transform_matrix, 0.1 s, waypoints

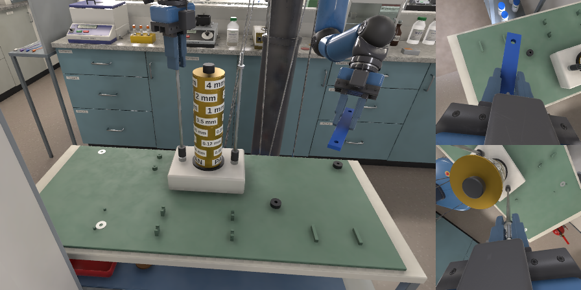R 682 23 345, 0 0 -100, 100 -1 0, 15. L 531 400 231, 58 0 -82, 0 -100 0, 27. Base. Camera 1188 435 547, -72 -42 -56, -52 86 2
right matrix: 0.013 1.000 -0.003 0.682 1.000 -0.013 0.000 0.023 0.000 -0.003 -1.000 0.345; gripper: 0.015
left matrix: 0.817 -0.004 0.576 0.531 -0.004 -1.000 -0.001 0.400 0.576 -0.001 -0.817 0.231; gripper: 0.027
base: 0.000 0.000 0.000

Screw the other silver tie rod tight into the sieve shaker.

right matrix: 0.833 0.554 -0.002 0.682 0.554 -0.833 0.001 0.023 -0.001 -0.002 -1.000 0.344; gripper: 0.000
left matrix: 0.820 0.010 0.572 0.531 0.007 -1.000 0.007 0.400 0.572 -0.002 -0.820 0.231; gripper: 0.000
